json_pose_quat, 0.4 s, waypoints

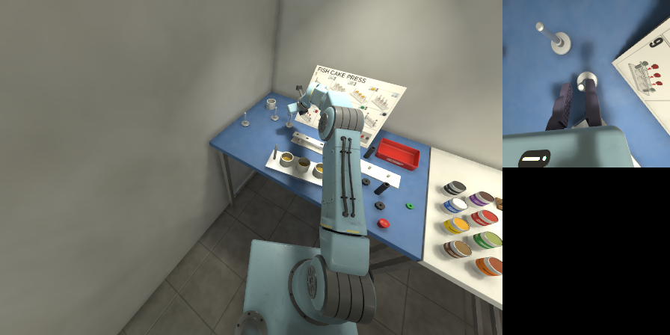R 843 67 96, 48 31 -82, 54 -84 -1, 21. Camera 15 194 638, 61 8 -79, 13 -99 0
{"arm": {"position": [0.843, 0.067, 0.096], "rotation": [0.088, -0.915, -0.270, -0.286], "gripper": 0.021}}

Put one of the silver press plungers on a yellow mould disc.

{"arm": {"position": [0.843, 0.069, 0.078]}}
